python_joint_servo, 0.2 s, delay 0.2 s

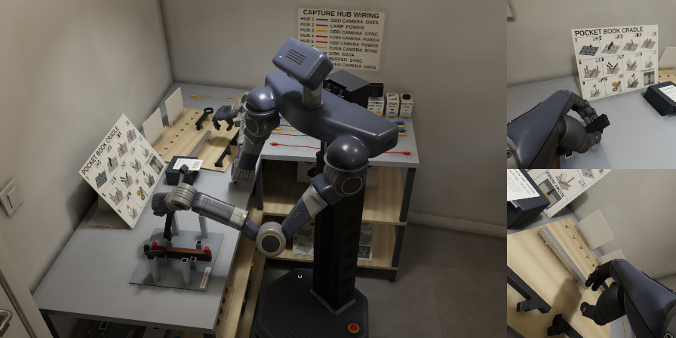R joints 81 25 43 108 26 -96 -73, 8 -634 115, -12 -36 -92, 66 -72 19, 28, tips 15 25 124, 24 68 126, 6 68 125, -10 40 66, -21 39 59. L joints -19 56 -32 62 55 -68 17, 470 -250 158, -41 -41 -81, -71 70 0, 15, tips 14 -30 125, 23 -59 125, 6 -61 125, -10 -43 56, -22 -42 51. Torso joints 559. Base. Camera 925 1011 1260, -44 -67 -60, -82 57 -5
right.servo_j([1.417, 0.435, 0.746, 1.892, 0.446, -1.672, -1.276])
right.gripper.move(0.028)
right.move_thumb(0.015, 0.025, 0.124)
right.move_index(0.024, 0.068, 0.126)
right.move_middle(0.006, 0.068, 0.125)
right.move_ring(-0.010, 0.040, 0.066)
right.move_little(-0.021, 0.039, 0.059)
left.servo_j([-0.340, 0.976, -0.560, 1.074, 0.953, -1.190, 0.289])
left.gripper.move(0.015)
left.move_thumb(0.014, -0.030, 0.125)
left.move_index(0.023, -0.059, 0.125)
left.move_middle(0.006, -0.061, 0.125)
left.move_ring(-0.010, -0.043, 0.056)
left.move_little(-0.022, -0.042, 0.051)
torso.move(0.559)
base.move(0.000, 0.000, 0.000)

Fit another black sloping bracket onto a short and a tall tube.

right.servo_j([1.579, 0.592, 0.685, 1.635, 0.210, -1.683, -1.329])
right.move_thumb(0.015, 0.026, 0.124)
left.servo_j([-0.339, 0.977, -0.559, 1.073, 0.954, -1.190, 0.288])
left.gripper.move(0.000)
left.move_thumb(0.017, -0.049, 0.119)
left.move_index(0.021, -0.048, 0.121)
left.move_middle(0.005, -0.053, 0.122)
left.move_ring(-0.011, -0.042, 0.056)
left.move_little(-0.021, -0.042, 0.050)
